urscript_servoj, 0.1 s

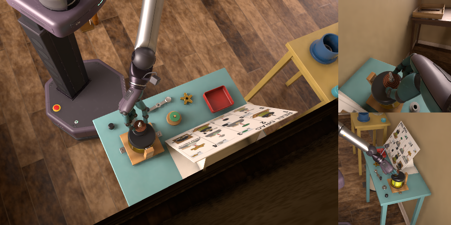R joints -50 85 -63 114 77 12 77, 521 -170 961, 60 -22 -77, -34 -94 0, 21, tips 15 21 124, 15 72 125, 6 44 64, -10 41 57, -21 41 52. Torso joints 820. Base. Camera 686 -430 1891, -10 36 -93, 83 55 12
servoj([-0.8687, 1.4826, -1.1078, 1.9834, 1.3422, 0.2160, 1.3386])
rq_move(198)
set_thumb([0.015, 0.021, 0.124])
set_index([0.015, 0.072, 0.125])
set_middle([0.006, 0.044, 0.064])
set_ring([-0.010, 0.041, 0.057])
set_little([-0.021, 0.041, 0.052])
set_torso([0.820])
set_base([0.000, 0.000, 0.0000])

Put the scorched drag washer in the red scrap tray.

servoj([-0.9390, 1.4325, -1.2674, 2.0203, 1.2400, 0.3581, 1.3491])
rq_move(238)
set_thumb([0.016, 0.039, 0.120])
set_index([0.017, 0.055, 0.121])
set_middle([0.006, 0.044, 0.063])
set_ring([-0.010, 0.041, 0.056])
set_little([-0.021, 0.041, 0.051])
set_base([0.000, 0.000, 0.0001])
